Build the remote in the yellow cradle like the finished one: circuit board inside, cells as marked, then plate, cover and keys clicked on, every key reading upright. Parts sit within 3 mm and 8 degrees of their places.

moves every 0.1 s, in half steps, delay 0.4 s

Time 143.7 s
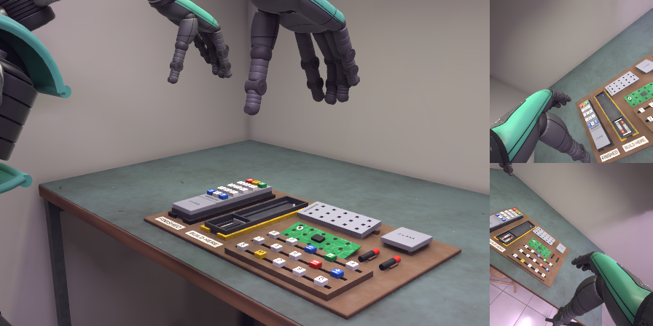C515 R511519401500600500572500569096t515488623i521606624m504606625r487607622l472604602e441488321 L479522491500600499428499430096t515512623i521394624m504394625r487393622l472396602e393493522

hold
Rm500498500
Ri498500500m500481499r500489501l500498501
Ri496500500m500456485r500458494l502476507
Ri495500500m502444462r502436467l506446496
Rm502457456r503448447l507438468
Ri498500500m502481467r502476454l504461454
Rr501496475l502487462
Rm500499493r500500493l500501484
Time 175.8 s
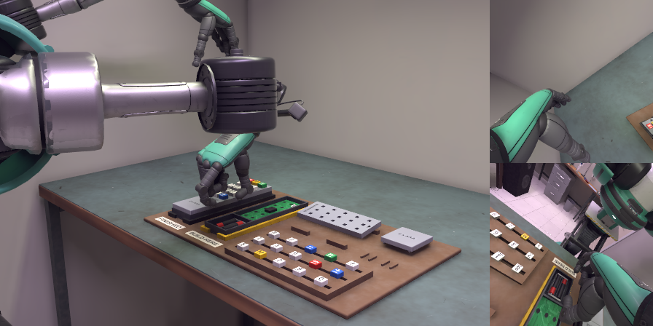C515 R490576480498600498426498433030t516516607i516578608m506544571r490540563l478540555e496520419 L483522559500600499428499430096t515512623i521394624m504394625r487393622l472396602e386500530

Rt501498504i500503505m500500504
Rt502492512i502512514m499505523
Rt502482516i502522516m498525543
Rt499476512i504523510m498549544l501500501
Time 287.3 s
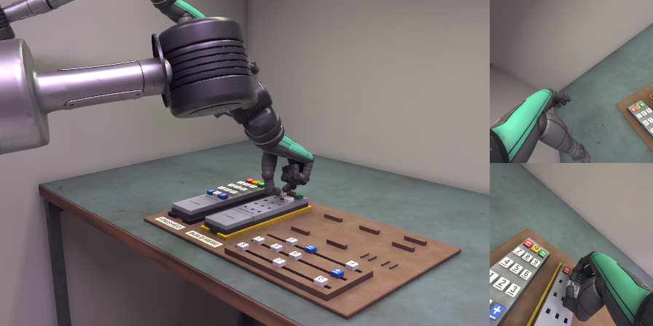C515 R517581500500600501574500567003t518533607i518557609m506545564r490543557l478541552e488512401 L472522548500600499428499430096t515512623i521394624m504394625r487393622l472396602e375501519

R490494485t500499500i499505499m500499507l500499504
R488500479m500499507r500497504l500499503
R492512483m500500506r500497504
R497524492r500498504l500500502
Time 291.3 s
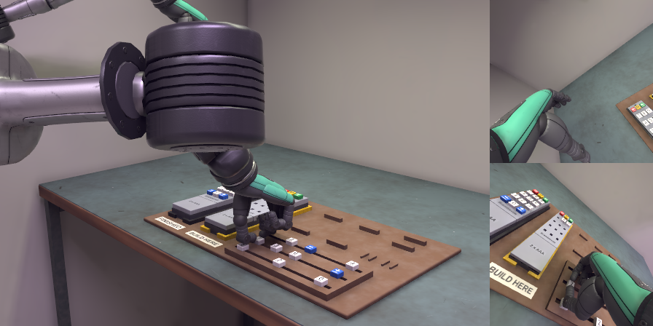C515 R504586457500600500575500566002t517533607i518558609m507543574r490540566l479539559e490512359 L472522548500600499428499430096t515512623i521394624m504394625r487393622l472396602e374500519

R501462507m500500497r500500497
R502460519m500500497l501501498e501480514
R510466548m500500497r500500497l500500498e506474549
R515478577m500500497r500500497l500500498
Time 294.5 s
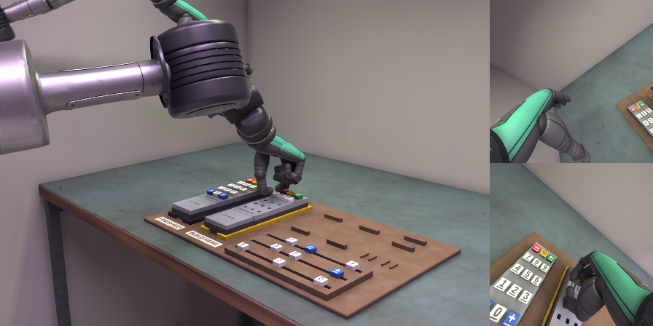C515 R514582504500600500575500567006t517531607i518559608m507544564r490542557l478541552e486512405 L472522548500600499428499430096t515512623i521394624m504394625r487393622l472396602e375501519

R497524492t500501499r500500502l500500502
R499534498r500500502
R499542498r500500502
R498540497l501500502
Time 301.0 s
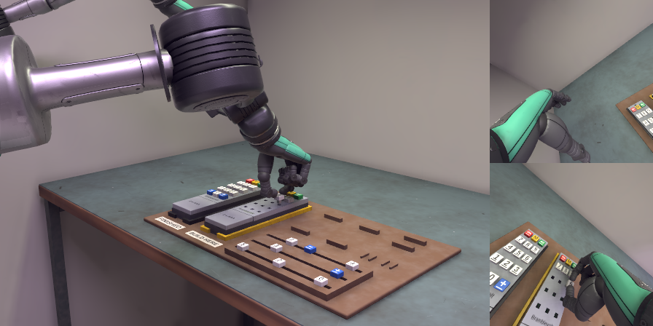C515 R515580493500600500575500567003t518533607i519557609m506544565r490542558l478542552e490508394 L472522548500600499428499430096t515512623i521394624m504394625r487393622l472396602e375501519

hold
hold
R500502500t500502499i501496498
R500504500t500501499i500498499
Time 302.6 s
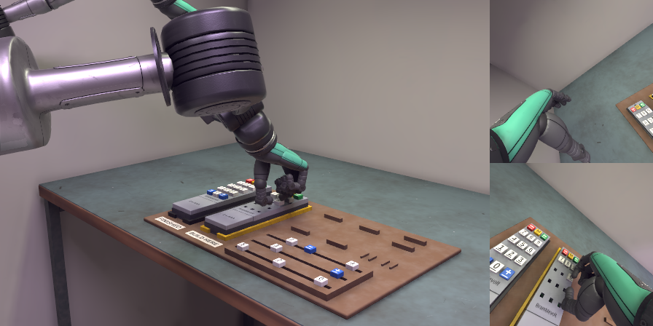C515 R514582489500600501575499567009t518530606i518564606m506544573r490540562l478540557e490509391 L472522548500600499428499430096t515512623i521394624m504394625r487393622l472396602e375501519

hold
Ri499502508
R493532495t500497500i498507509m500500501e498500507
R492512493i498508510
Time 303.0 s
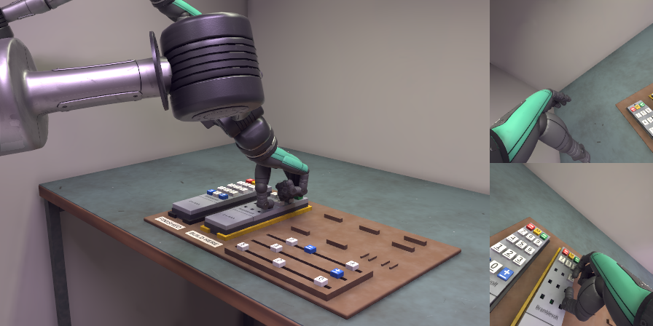C515 R514583490501600503575497566008t518530607i519562603m506544573r490540565l479539559e490511391 L472522548500600499428499430096t515512623i521394624m504394625r487393622l472396602e375501519

R493492491i498509510
R491486479i498509507
R487488462
R478492433
R469496412i499500499e505490419
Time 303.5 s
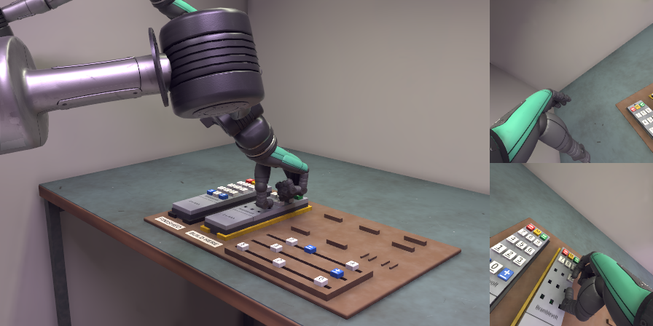C515 R513582489501600502575498566011t518528607i518565608m507544574r490540566l479539559e490509390 L472522548500600499428499430096t515512623i521394624m504394625r487393622l472396602e375501519

R463496402i501496496e501492408
R462500400i501495495e496500404
R463502402i501496496
R467502406
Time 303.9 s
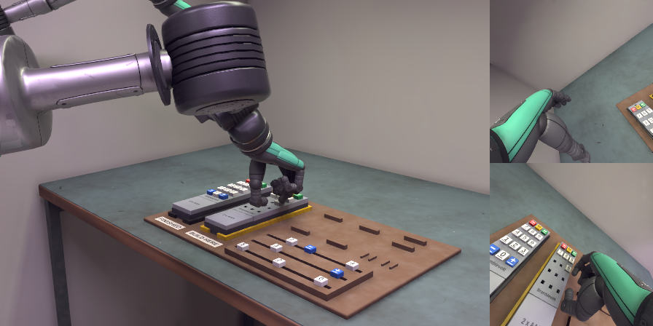C515 R510580480500600500575500566016t518527607i516572613m507544574r490540566l479539559e491507378 L472522548500600499428499430096t515512623i521394624m504394625r487393622l472396602e375501519

R472510425
R480516449
R490512475
hold
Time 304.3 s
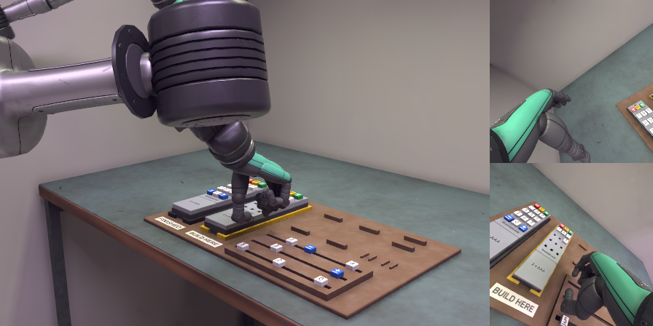C515 R502580460500600501575499566014t518527607i517567608m507544574r490540566l479539559e489509358 L472522548500600499428499430096t515512623i521394624m504394625r487393622l472396602e375501519

hold
R500500500
R500502500t499501500i500497500
R497512502t500503500i501495500
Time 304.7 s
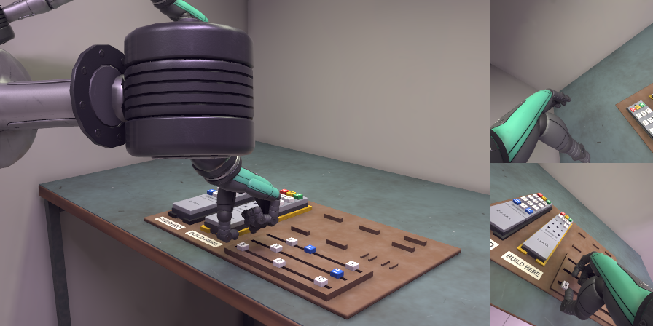C515 R498582450500600500575500567013t518527607i517567608m507544574r490540566l479539559e488511351 L472522548500600499428499430096t515512623i521394624m504394625r487393622l472396602e374501519

R495520507500498500500
R497522505t500503500i500495500
R500516503t500503500i500495500
R500508500i500495500
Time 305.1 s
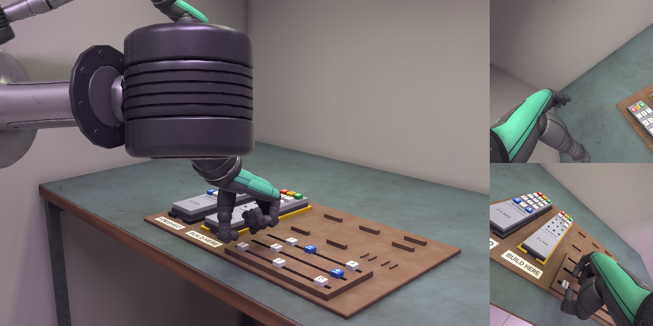C515 R498583451500600500575500567011t517528607i517565608m507544574r490540566l479539559e488512352 L472522548500600499428499430096t515512623i521394624m504394625r487393622l472396602e374501519

Rt500503500i501495500
Rt500503500i501495500
Rt500503500i500499500
Rt500501498i500498498
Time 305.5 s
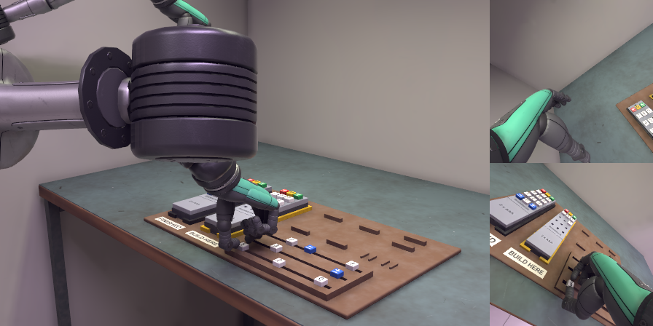C515 R498587452500600500574500567004t517532607i518559608m507544574r490540566l479539559e488512353 L472522548500600499428499430096t515512623i521394624m504394625r487393622l472396602e375501519

Rt501503497i501496497m500500497r500500497l500500498
R500500500l501500497
R500488500i501495498m500500497r500500497
R500474500m500500497r500500497l501501497e498486497
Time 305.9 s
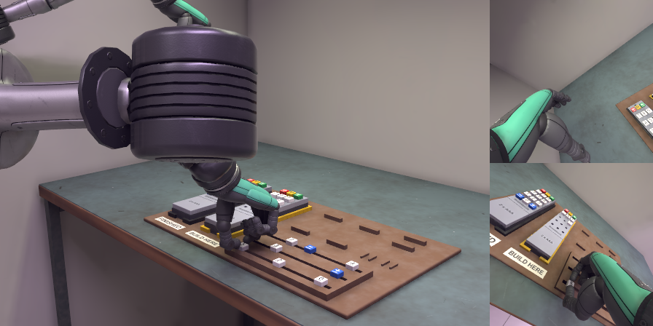C515 R498586452500600500574500567003t517533607i518558609m507544574r490540566l479539559e488512353 L472522548500600499428499430096t515512623i521394624m504394625r487393622l472396602e374501519

R502462506t500503498m500500497
R505460519m500500497r500500497l500500498
R513468546m500500497r500501497l500500498
R523480574
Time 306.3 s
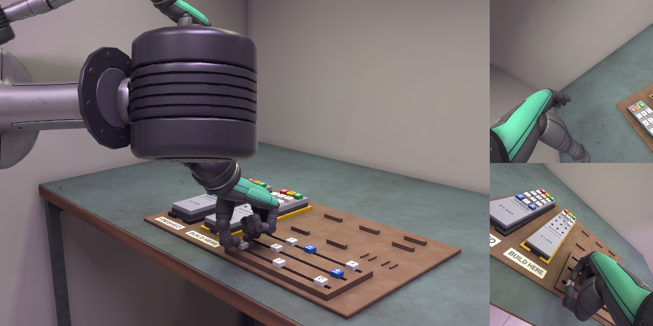C515 R498584451500600500574500567003t518533607i519558608m507544571r490540562l479539556e488511353 L472522548500600499428499430096t515512623i521394624m504394625r487393622l472396602e374501519

R528490593m500500497l500501498
R528496597e508480598
R527498596m500501498r500501499l500501499
R530498596
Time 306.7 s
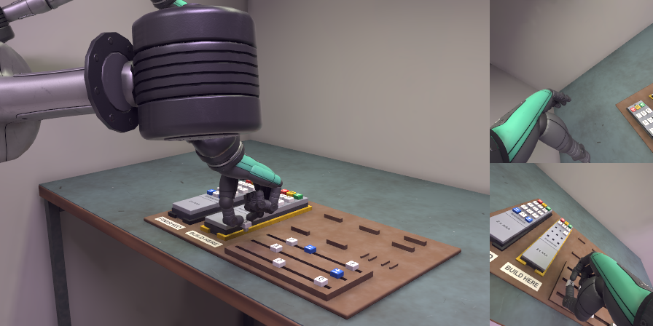C515 R501578460500600500574500567003t518533607i519558608m507544567r490541559l479540553e490508361 L472522548500600499428499430096t515512623i521394624m504394625r487393622l472396602e374500519

R529500594
R528502590
R520508571
R513514546502502499500
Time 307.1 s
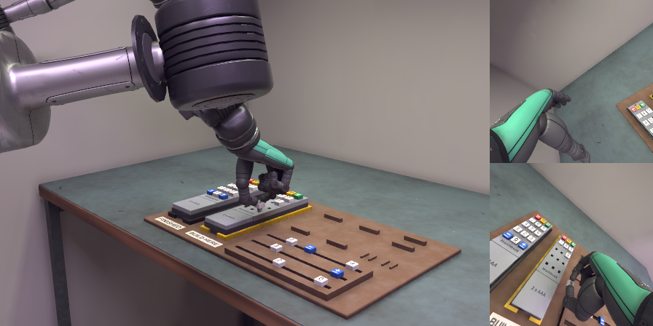C515 R507577480499600500574501567003t518533607i519558608m507545564r490542558l478541552e491505381 L472522548500600499428499430096t515512623i521394624m504394625r487393622l472396602e375501519

R509512521
hold
R502500499
hold
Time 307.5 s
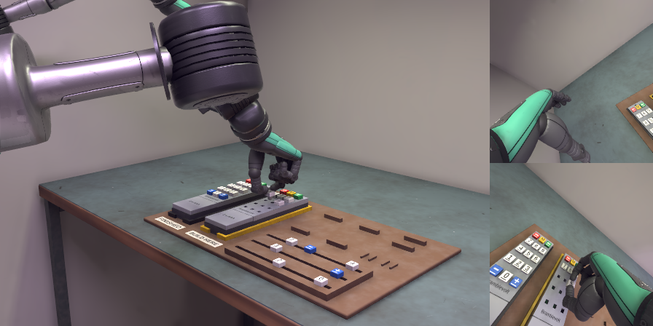C515 R512579495499600500574501567003t518533607i519558608m507545564r490542557l478541552e489508396 L472522548500600499428499430096t515512623i521394624m504394625r487393622l472396602e375501519

hold
R500500500
R500502500e498494504
R500504500
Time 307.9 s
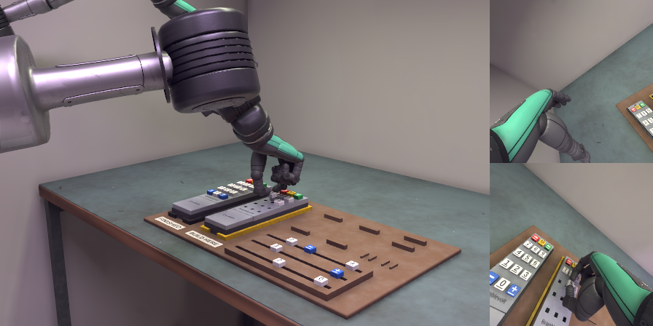C515 R512580496500600500575500567003t518533607i519558608m507545564r490542557l478541552e489509397 L472522548500600499428499430096t515512623i521394624m504394625r487393622l472396602e375501519

R500506500
hold
hold
hold
R499502498t500502499i501496498
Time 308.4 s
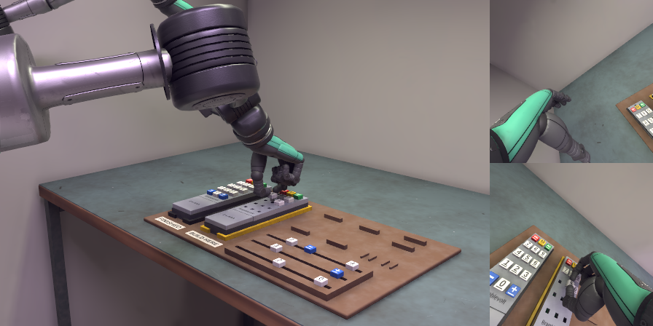C515 R512580496500600500575500567003t518533607i519558608m507545564r490542557l478541552e489508397 L472522548500600499428499430096t515512623i521394624m504394625r487393622l472396602e374501519

R499504498t500501499i500499499
Rt500499500i500501500
Rt500498500i500502500
R499498498t500497500i500502500
R496494495t500496500i499506500m500499502r500500502l500500502
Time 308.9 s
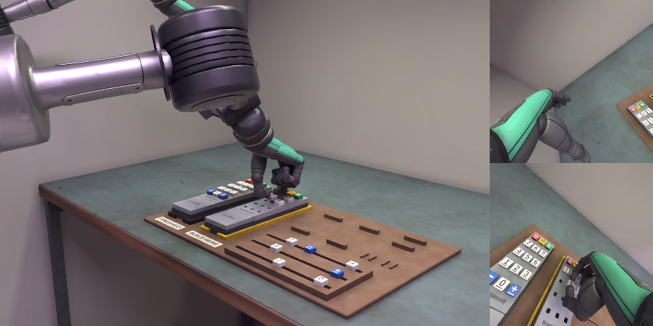C515 R512581496500600500575500567003t518533607i519558608m507545564r490542557l478541552e489509397 L472522548500600499428499430096t515512623i521394624m504394625r487393622l472396602e375501519

R492494486t500499500i499505500m500499505r500498503
R488498479m500499507r500499506l501497503
R491512482m500500506l501498504
R497524492m500500505r500500504
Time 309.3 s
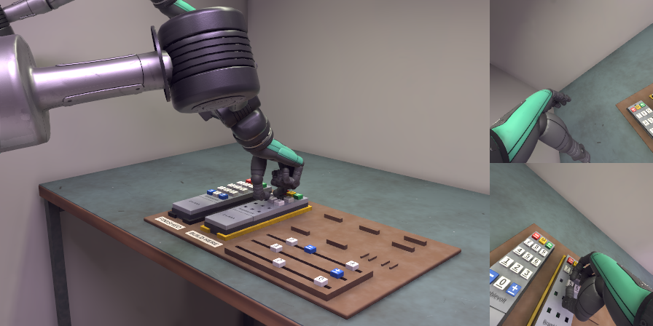C515 R512582496500600500575500567006t518531607i519560608m507545564r490542557l478541552e489509397 L472522548500600499428499430096t515512623i521394624m504394625r487393622l472396602e375501519

R499534498
R499542498r500500502l500500502
R499540496
Ri499503506r500500501
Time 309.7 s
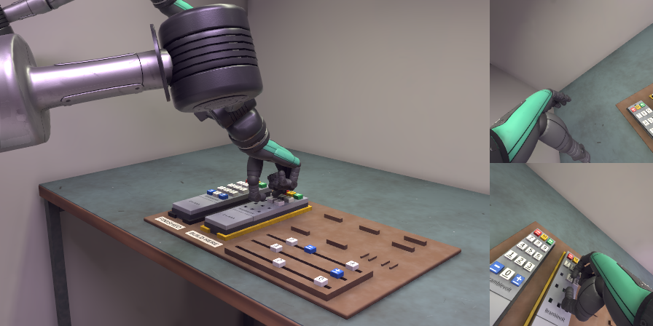C515 R510582493500600501575499567008t518530607i518563607m507544571r490541563l479539556e489509394 L472522548500600499428499430096t515512623i521394624m504394625r487393622l472396602e374500519

Ri498504507
Ri498505508
R495532494t499497500i497509509l500500501
R497512492i497511509
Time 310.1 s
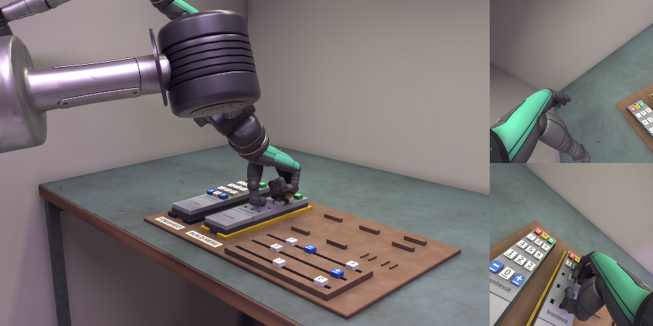C515 R511583493501600503575497566007t518530607i519561603m507543573r490541565l479539559e490510394 L471522547500600499428499430096t515512623i521394624m504394625r487393622l472396602e375501519

R498492491i497512509e499484498
R509486480i497511508
R523486461i498510505
R535492431m500500501
R542496411i500501499
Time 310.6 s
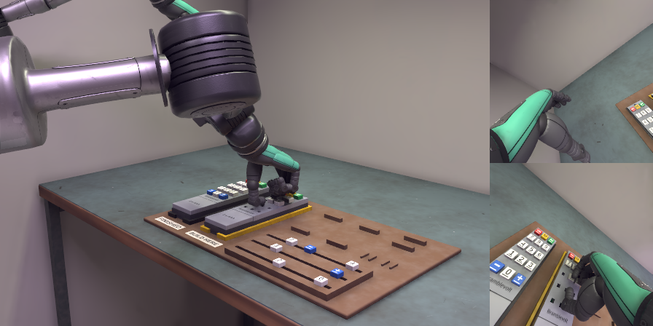C515 R510582493501600502574498567011t517528607i518564607m507543574r490540566l478539560e490509393 L472522548500600499428499430096t515512623i521394624m504394625r487393622l472396602e374501519

R544498401i501495496e506498411
R547498402i501493496
R547500402500498500500i501494497
R547500402i501497498
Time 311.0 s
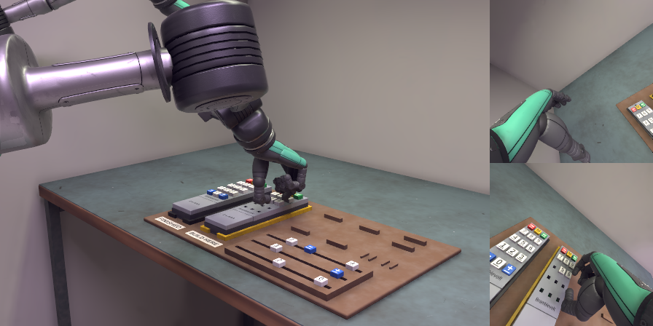C515 R515580483500600500575500567017t517527607i516574613m507543574r490540566l478539560e491508381 L472522548500600499428499430096t515512623i521394624m504394625r487393622l472396602e375501519

R547500402
R547498402e481514421
R547498402e476512425
R544502407
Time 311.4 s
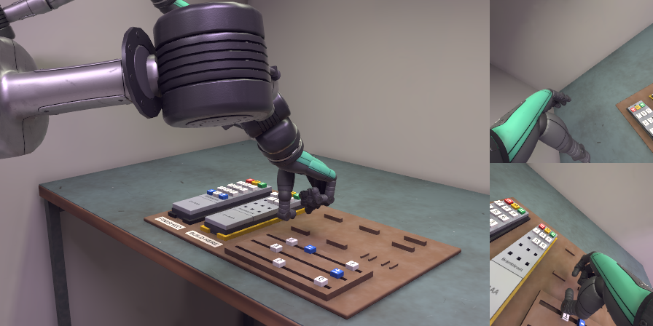C515 R524580462500600501574499567013t517527607i517568609m507543574r490540566l478539560e490510362 L472522548500600499428499430096t515512623i521394624m504394625r487393622l472396602e375501519

R536510426
R523518449
R511512476
R504504492
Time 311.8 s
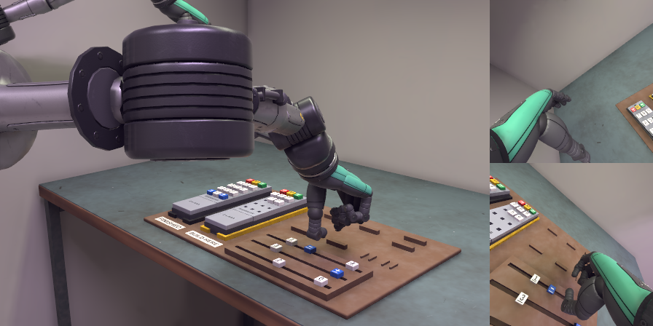C515 R534580442500600501574500567013t517527607i518567608m507543574r490540566l478539560e485513345 L472522548500600499428499430096t515512623i521394624m504394625r487393622l472396602e374500519

R500500500499500498500
hold
hold
R498510504t500501500i500497500
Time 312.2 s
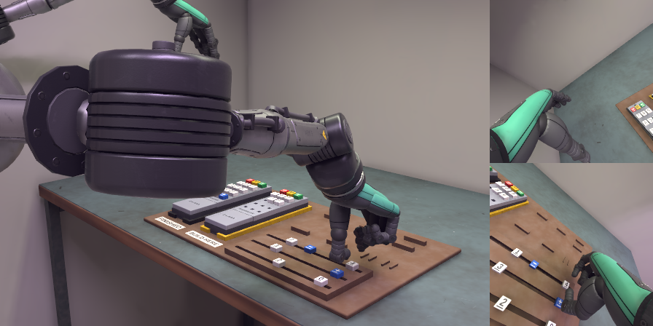C515 R538583432500600501574500567013t517527607i518567608m507543574r490540566l478539560e483515341 L472522548500600499428499430096t515512623i521394624m504394625r487393622l472396602e374500519

R495518507t500503500i500495500
R497520505
R498516501t501504500i501495500
Ri501495500
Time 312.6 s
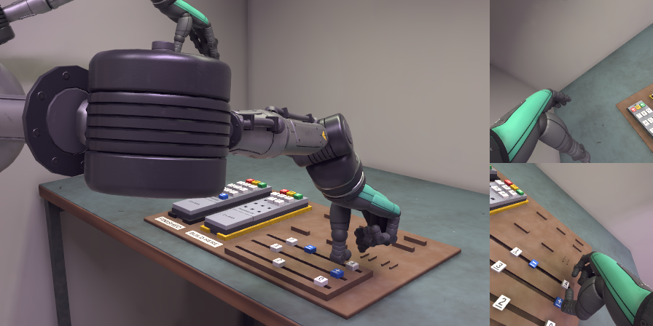C515 R538583432500600500574500567013t517527607i518567608m507543574r490540566l478539560e484515342 L472522548500600499428499430096t515512623i521394624m504394625r487393622l472396602e374500519

Ri500495500
R500500500t500502500i500495500
Rt500503500i501495500
Rt500503500i500500499
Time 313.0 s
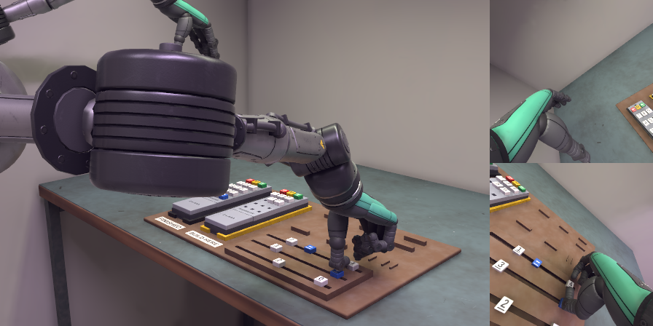C515 R537587433500600500574500567006t517531607i518561608m507543574r490540566l478539560e484515343 L472522548500600499428499430096t515512623i521394624m504394625r487393622l472396602e374500519

Rt500501498i500498498m500500499
R499500498t500503497i500496497m500500497r500500497l501500498
R500488500i501495498
R498474501m500500497l501501497
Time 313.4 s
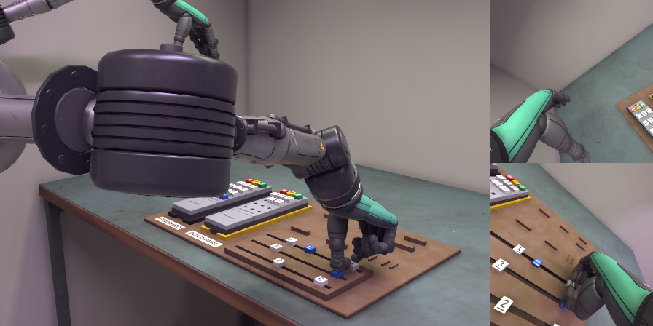C515 R537586433500600500574500567003t518533607i519557609m507543574r490540566l478539560e484515343 L472522548500600499428499430096t515512623i521394624m504394625r487393622l472396602e374500519

R495460507m500500497r500500497l501500497
R491456517m500500497
R479466547m500500497r500500497l500500498
R467480577
